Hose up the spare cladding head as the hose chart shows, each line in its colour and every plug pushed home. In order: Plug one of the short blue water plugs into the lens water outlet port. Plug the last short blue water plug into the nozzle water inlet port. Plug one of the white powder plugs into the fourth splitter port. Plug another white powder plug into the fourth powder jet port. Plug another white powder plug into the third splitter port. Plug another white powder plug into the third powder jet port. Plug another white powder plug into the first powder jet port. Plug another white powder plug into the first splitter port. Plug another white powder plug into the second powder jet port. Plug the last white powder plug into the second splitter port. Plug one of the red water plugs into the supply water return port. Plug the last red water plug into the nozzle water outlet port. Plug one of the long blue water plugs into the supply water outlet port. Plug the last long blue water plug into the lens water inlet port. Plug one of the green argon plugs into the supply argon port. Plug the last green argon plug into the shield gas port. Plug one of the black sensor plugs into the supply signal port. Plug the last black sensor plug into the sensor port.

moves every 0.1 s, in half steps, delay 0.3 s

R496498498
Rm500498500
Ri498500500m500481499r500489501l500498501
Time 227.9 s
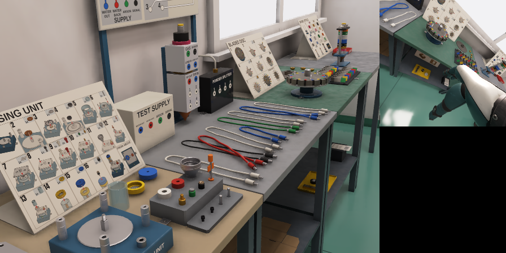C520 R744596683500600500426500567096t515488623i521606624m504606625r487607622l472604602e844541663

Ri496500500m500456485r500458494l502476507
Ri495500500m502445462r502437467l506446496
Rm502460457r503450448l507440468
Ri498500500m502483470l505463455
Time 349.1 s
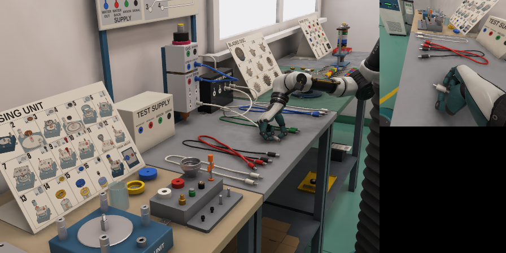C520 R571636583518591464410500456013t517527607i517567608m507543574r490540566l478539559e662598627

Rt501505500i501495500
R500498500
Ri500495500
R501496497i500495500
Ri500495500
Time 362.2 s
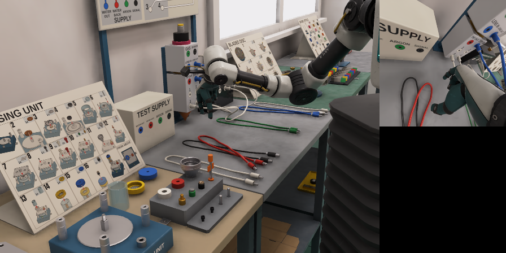C520 R510610593507599491468510594051t516502624i515592626m506544574r490540566l479540559e591586581

R519500425480432492500
R521498423479432495500
R521498421478434496500
R523498422477434498500
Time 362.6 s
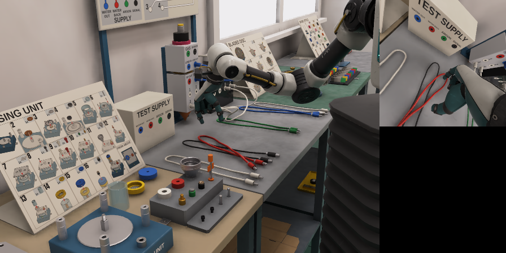C520 R513611577525596485429529565051t515502624i515592626m506544574r490540566l479540559e593586583

R524498421475434502500
R528498419474436505500
R530498419474438508500
R532498418471438510500
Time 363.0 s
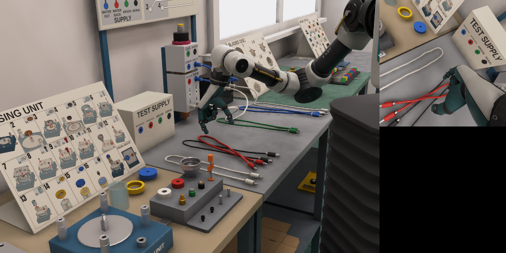C520 R519611558538592487408539510051t515502624i515592626m506544574r490540566l479540559e595586584

R533500420469440511500
R535504419467442512500
R538510419467448515500
R541518422465452516500
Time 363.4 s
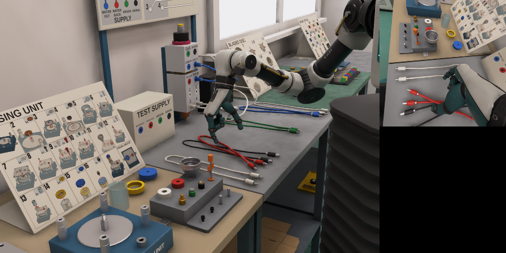C520 R525611543539592489412533465051t515502624i515592626m506544574r490540566l479540559e598587584

R535534438472466512500
R529550457481482508500
R519548475492494503500
R512536489
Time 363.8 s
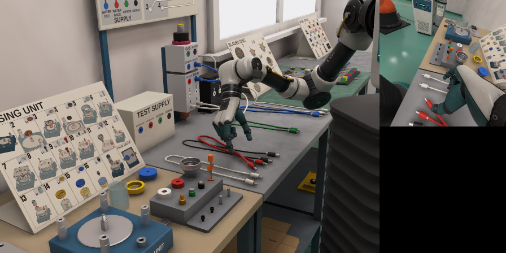C520 R534614524535592482437508423051t515502624i515592626m506544574r490540566l479540559e602591580

R505520497
hold
hold
hold
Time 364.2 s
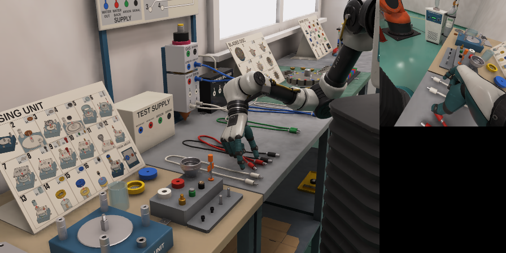C520 R538623517533591477444499417051t515502624i515592626m506544574r490540566l479540559e608597573

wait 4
R509504499
R519512499
R524514500500498500500
R520514501
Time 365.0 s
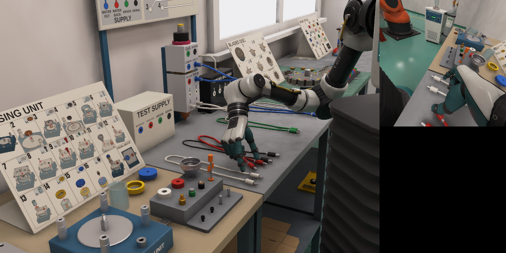C520 R538624518533591477444500417051t515502624i515592626m506544574r490540566l479540559e609597573

R512516499
R503518498
R501514497
R501508497
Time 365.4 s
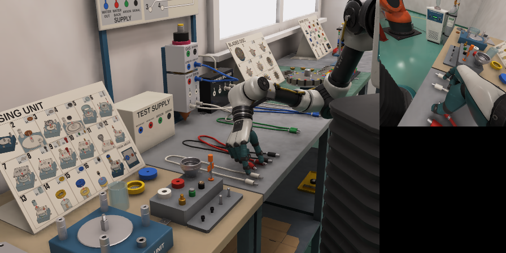C520 R542628518533591477444500417051t515502624i515592626m506544574r490540566l479540559e613597574

R501504497
R497500492
R487498480
R481498472
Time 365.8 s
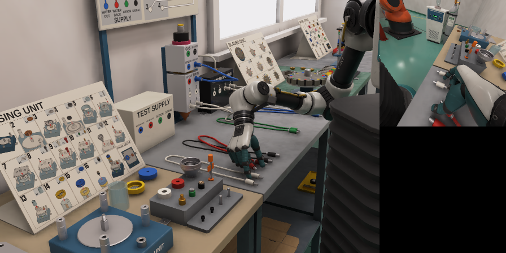C520 R543631518534591477444500417051t515502624i515592626m506544574r490540566l479540559e614598572

R488496479
R498496494
hold
hold
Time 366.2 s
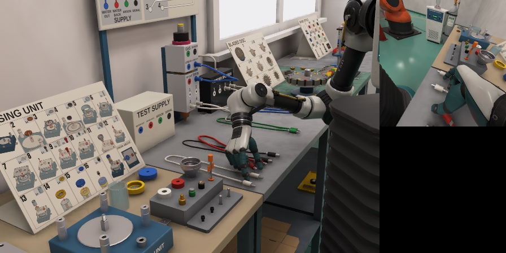C520 R541631515534591477444499417051t515502624i515592626m506544574r490540566l479540559e612601565

hold
hold
Rt500502499i500497498
Rt501509493i500489486
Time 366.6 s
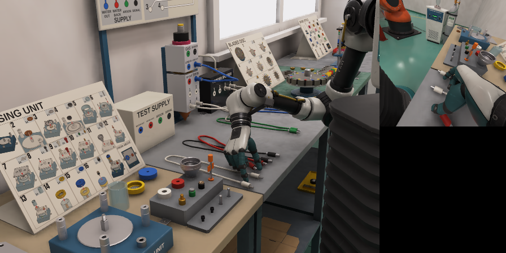C520 R540631514534591477444500417051t515502624i515592626m506544574r490540566l479540559e612601565

Rt501513484i501488482
Rt500510484i501491486
Rt501509489i502491494
Rt501509496i502490499
Rt501506499i501495500
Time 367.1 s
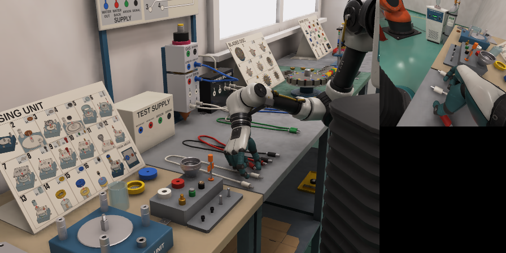C520 R540631514534591477444500417035t516512617i515580613m506544574r490540566l479540559e612601565

Ri500495500
hold
hold
Rt500503500
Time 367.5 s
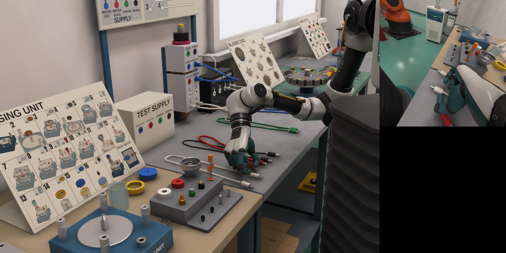C520 R540631514534591477444500417019t517522607i517569608m506544574r490540566l479540559e612601565

hold
Rt500504500
Rt500501499i501497499
Rt500501500i500500501
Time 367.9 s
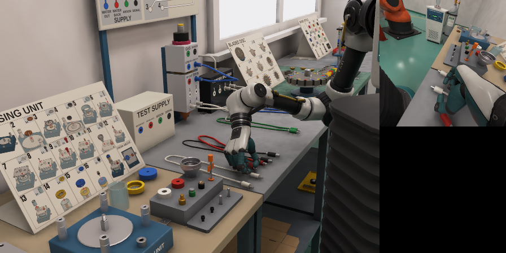C520 R540631514534591477444500417017t517524607i517567608m506544574r490540566l479540559e612601565

R502504496500498500500i500501500
R506512494
R507516496
R507518496
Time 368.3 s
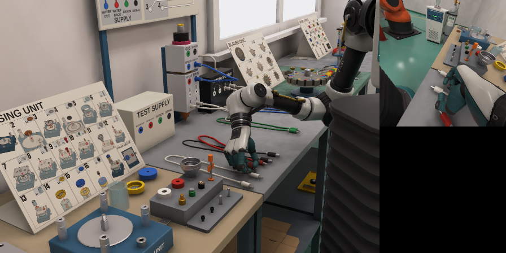C520 R540631514534591477445500417013t517527606i518566608m506544574r490540566l479540559e612601565

R506516494
R504512495
hold
R502500499
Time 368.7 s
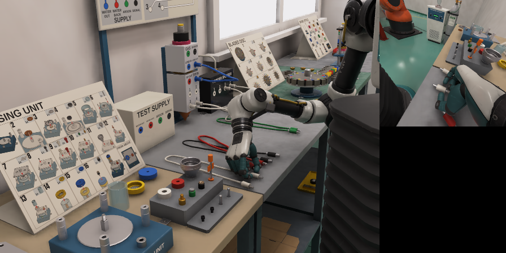C520 R541636513534591477445500416013t517527607i517567607m506544574r490540566l479540559e613602563

hold
hold
Rt500501500i500499500
R499498498t500505500i500495500
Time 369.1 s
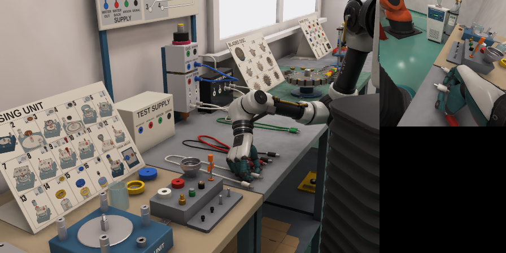C520 R542637513534591477445500416013t518528606i517567607m506544574r490540566l479540559e614603561

R499496498
Ri501495500
Ri501495500
Rt500501500i501495500
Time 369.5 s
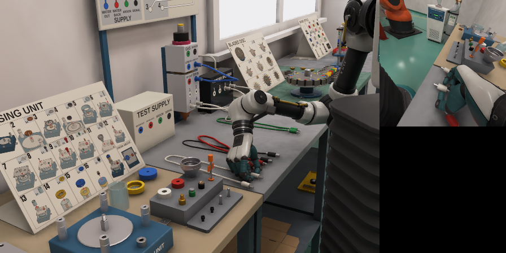C520 R542637513534591478445500416011t518529606i517565608m506544574r490540566l479540559e614603561

Rt500498500i499500500
Rt501507496i501493496m500500499r500500499l500500499
Rt502516491i503485490m500500497r500500497l500500497
Rt503522487i505480486
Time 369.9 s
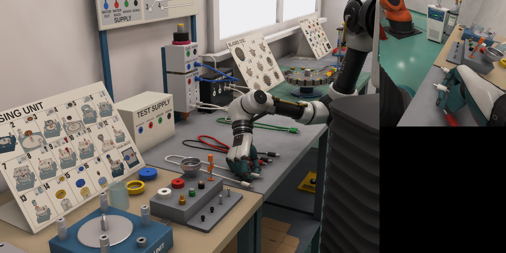C520 R542637513534591477445500416005t518532607i519559608m506544574r490540566l479540559e614603562

Ri504482487m500500497r500500497l501500498
R500492500t503522487i505479486m500500497r500500497l501501498
R500470500500498500500m500500497l501501498
R498444501500500500500m500500497r500500497l500500498
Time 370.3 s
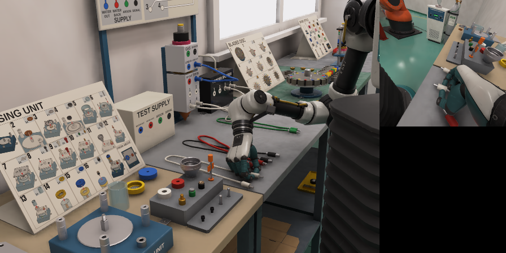C520 R542637513534591477445500416002t518534605i518558607m507544571r490540563l479540556e614603562

R491426511506512498500m500500497l500500498
R481424522512526497500m500500497r500501497l500500498
R470442534517542493500
R462464544522554493500m500500497l500501498
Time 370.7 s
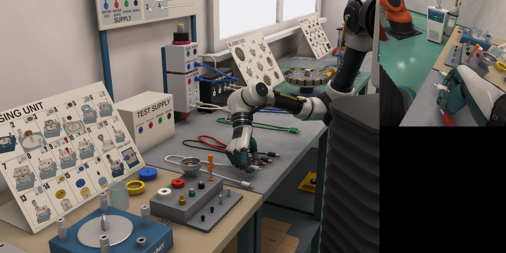C520 R541629514534591478444500417001t518535606i518558608m507544567r490540560l479540554e612601565

R460476551522562493500m500501498r500501499
R461482553520564494500
R463486556517564496500
R464488558515566497500m500500499r499501499
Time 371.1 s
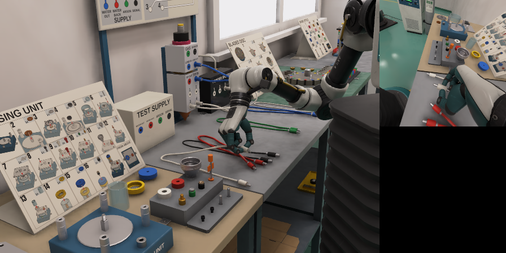C520 R534618522531593479420513441001t518535606i518558608m507544564r490541557l479541552e609597572

R468488560513568498500
R470490559510566501500
R472492562508568502500
R476492564509568503500
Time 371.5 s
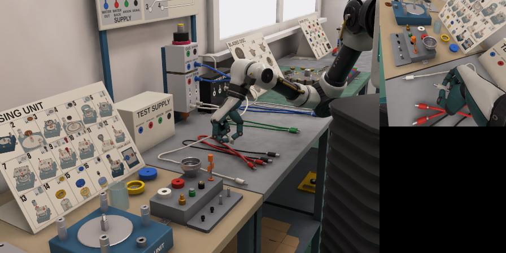C520 R525615535523594476403520488002t518535606i518558608m507545563r490542557l478541551e608596574

R477492566511566505500
R478492568509566506500
R483492572510566508500
R485492575511566509500
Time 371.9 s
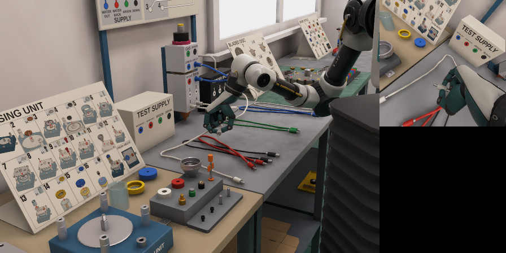C520 R519614547510596474407519532001t518535606i518558608m507545562r490542556l478541551e608596575

R489492577512566511500
R491494580515566512500
R496494580518562509500
R499492580520562508500
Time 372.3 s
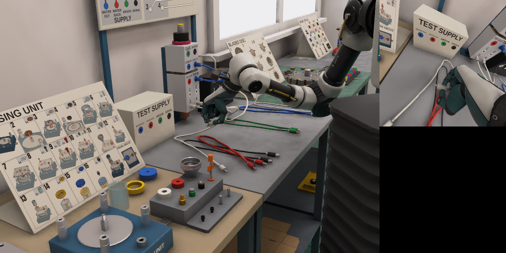C520 R514612566490598481438509578001t518535606i518558608m507545562r490542556l478541551e606596575

R502492585521562510500
R505492586524560510500
R507490587526558507500
R509488585528556505500
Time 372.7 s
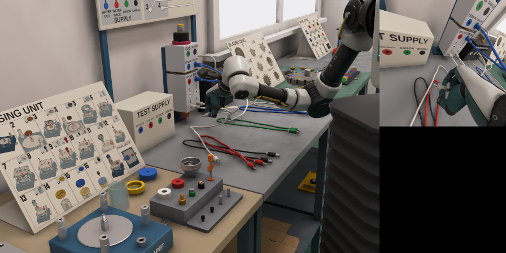C520 R512611585477597501480494598001t518535606i518558608m507545562r490542556l478541551e603596573

R512486586529556504500
R511486584528552503500
R504486574523544502500
R496488563517534501500
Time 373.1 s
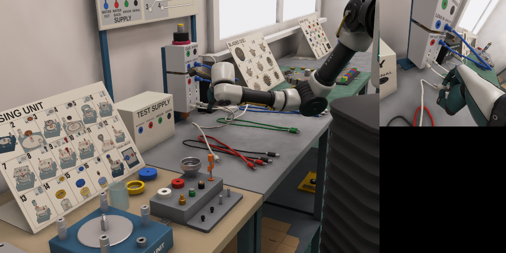C520 R514609605478593530524476594001t518535606i518558608m507545562r490542556l478541551e596594573

R485492539510516501500
R479494519
R486496504500498500500
hold
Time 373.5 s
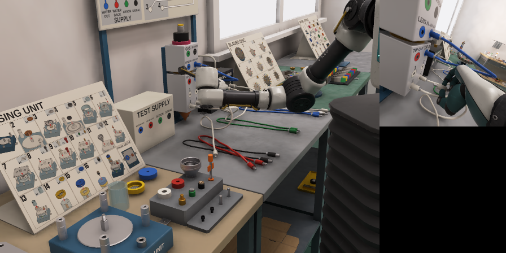C520 R514606621489587548550463578001t518535606i518558608m507545562r490542556l478541551e586590572

hold
hold
hold
R485496510498504497500
R470496523496506493500
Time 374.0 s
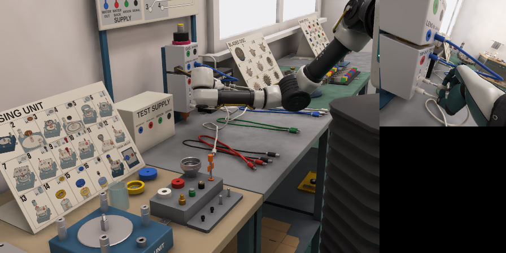C520 R511606623488587549550463578001t518535606i518558608m507545562r490542556l478541551e583589571

R465496523497504495500
R471496517t503521487i505478484r500501499
R479494512
R486494507
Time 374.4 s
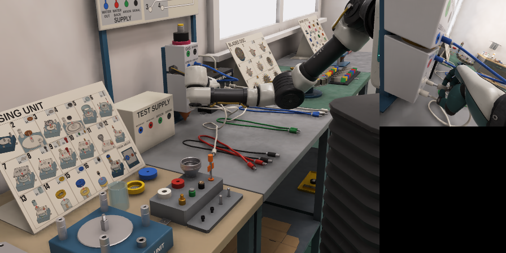C520 R507606626492588547551463578001t518535606i518558608m507545562r490542556l478541551e577586569

R492494506
R493494504
R492494506
R490494507
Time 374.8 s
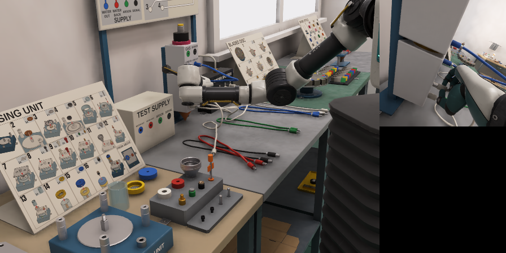C520 R502606629493588547551463578001t518535606i518558608m507545562r490543556l478541551e571582567

R490496507
hold
hold
hold
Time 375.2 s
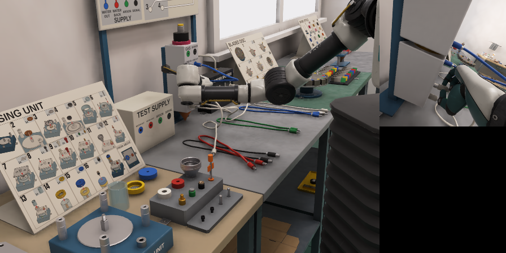C520 R501606629493588547551463578001t515535605i518558608m507545562r490543556l478541551e569581567

R496498501
R502502496
hold
R497498495
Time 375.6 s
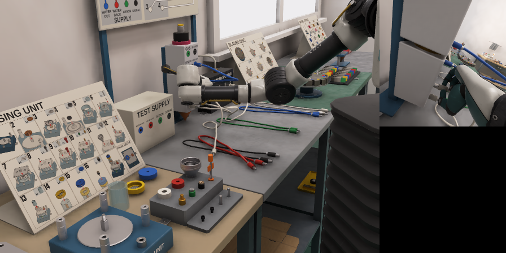C520 R501606629493588547551463578001t515536605i518558608m507545562r490543556l478541551e569581567

R496494493
R497492495
R499490498
R500488500
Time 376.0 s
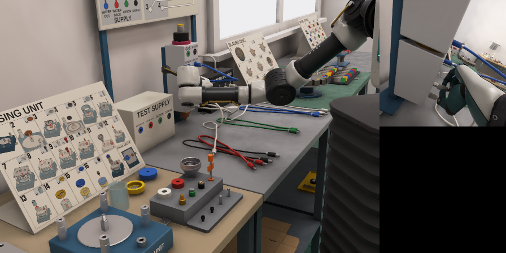C520 R501607629493588547551463578001t517535606i518558608m507545562r490543556l478541551e570582567

R501488502
R502488503
R503492505t504521486i505479485
R506496506
